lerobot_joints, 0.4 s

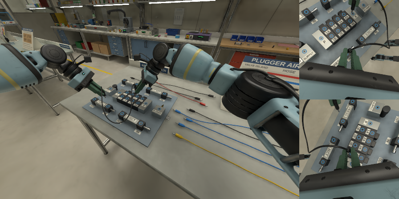R joints 124 6 -87 51 118 -73 -53, 633 55 131, -5 58 -82, 100 7 -1, 12. L joints 130 47 -97 76 128 -73 -61, 607 229 135, 4 -58 -81, -100 -6 0, 12. Torso joints 368. Base. Head -1 41. Camera 213 -1 428, 76 -1 -65, -1 -100 0
{"right_j1.pos": 123.8, "right_j2.pos": 6.2, "right_j3.pos": -86.7, "right_j4.pos": 50.6, "right_j5.pos": 118.4, "right_j6.pos": -73.0, "right_j7.pos": -52.5, "right_grip.pos": 11, "left_j1.pos": 130.3, "left_j2.pos": 46.7, "left_j3.pos": -97.3, "left_j4.pos": 76.2, "left_j5.pos": 127.7, "left_j6.pos": -73.4, "left_j7.pos": -61.5, "left_grip.pos": 11, "t1.pos": 367.5, "forward.pos": 0.0, "left.pos": 0.0, "turn_left.pos": 0.0, "pan.pos": -0.8, "tilt.pos": 40.7}

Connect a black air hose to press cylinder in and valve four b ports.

{"right_j1.pos": 121.7, "right_j2.pos": 7.1, "right_j3.pos": -89.4, "right_j4.pos": 52.4, "right_j5.pos": 118.9, "right_j6.pos": -69.2, "right_j7.pos": -53.1, "right_grip.pos": 0, "left_j1.pos": 127.5, "left_j2.pos": 47.1, "left_j3.pos": -98.2, "left_j4.pos": 77.3, "left_j5.pos": 126.9, "left_j6.pos": -69.9, "left_j7.pos": -62.9, "left_grip.pos": 0, "t1.pos": 366.5, "forward.pos": -0.1, "left.pos": 0.0, "turn_left.pos": 0.0, "pan.pos": -0.8, "tilt.pos": 40.7}
